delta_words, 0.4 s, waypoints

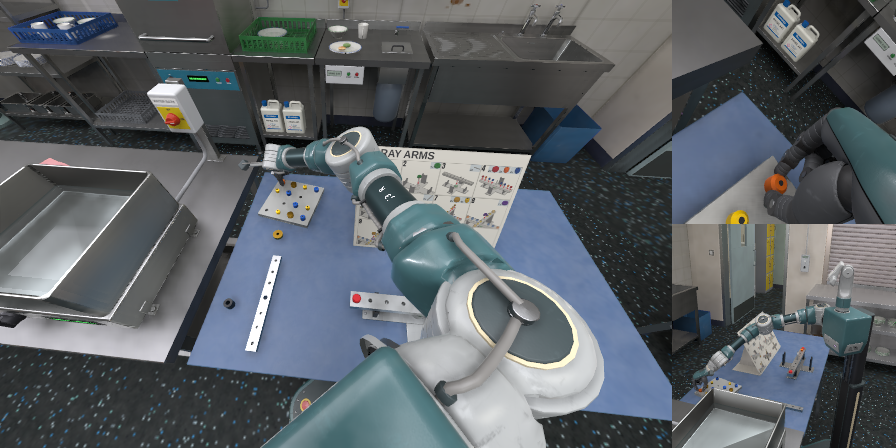R -211 616 647, -1 100 5, -17 -5 98, 5, tips 15 32 124, 16 61 125, 6 43 71, -10 41 64, -21 39 57. Base. Head -35 54. Camera 650, 0 82 58, 100 0 0

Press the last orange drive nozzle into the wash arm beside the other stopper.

R up 10 tipaway 1 close 5t501512497i501489496m500500495r500500496l500501496 B500500500 E503499
